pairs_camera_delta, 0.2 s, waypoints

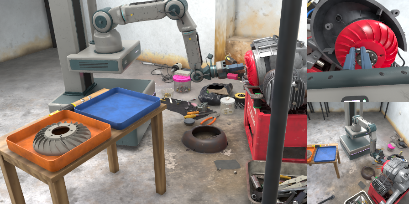R 442 -179 1637, 96 -15 -21, -25 -36 -90, 12. Base. Camera 952, -6 -91 -42

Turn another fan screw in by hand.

position x=+0 y=+0 z=+0 rotation rx=+31.0 ry=-5.1 rz=-7.1 grip=-3 | base forward=+0 left=+0 turn_left=+0.0
